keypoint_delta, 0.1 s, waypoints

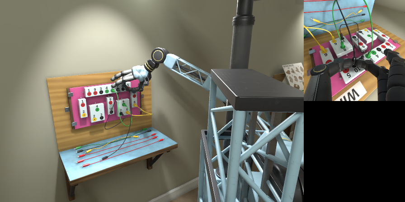R -148 276 1160, -69 69 20, -69 -57 -44, 4, tips 0 -16 159, 30 94 177, 0 11 161, -30 93 177. Base. Camera 1342, 0 29 96, 100 1 0

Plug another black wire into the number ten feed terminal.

R494501507497497498503502502t500509494i500500500m500486492r500500500 B500500500
